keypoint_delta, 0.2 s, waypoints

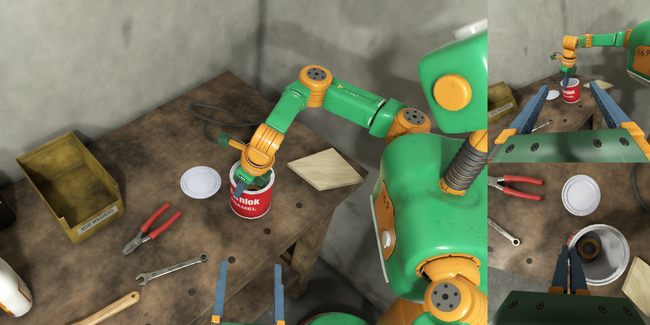R 15 799 583, -21 96 16, 57 -1 82, 3. L 32 650 308, 6 7 100, 100 1 -6, 80. Camera 905, 2 76 64, 100 -3 0

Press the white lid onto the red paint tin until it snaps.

R511500504504500505499500498 L501500500499500499499499499
